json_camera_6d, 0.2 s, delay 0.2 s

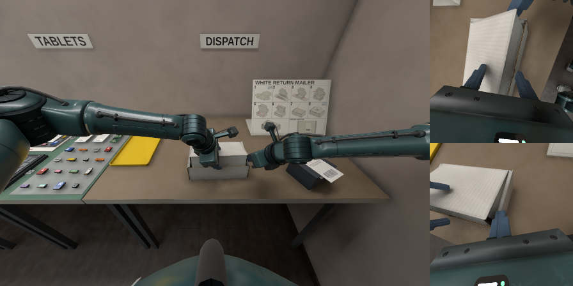R 137 59 545, -32 20 93, 89 -29 37, 0. L 11 53 524, 30 40 86, 3 90 -43, 64. Base. Head -1 38. Camera 1288, 0 -79 -61
{"right": {"position": [0.137, 0.059, 0.545], "rotation": [-0.341, -0.936, 0.090, 0.885, -0.288, 0.366], "gripper": 0.000}, "left": {"position": [0.011, 0.053, 0.524], "rotation": [0.954, -0.159, -0.255, 0.034, 0.901, -0.433], "gripper": 0.064}, "base": [0.000, 0.000, 0.000], "head": [-0.017, 0.663]}

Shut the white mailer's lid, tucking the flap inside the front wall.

{"right": {"position": [0.138, 0.067, 0.552], "rotation": [-0.348, -0.931, 0.109, 0.887, -0.289, 0.360], "gripper": 0.004}, "left": {"position": [0.011, 0.072, 0.533], "rotation": [0.954, -0.171, -0.247, 0.034, 0.879, -0.475], "gripper": 0.068}, "base": [0.000, 0.000, 0.000], "head": [-0.017, 0.663]}
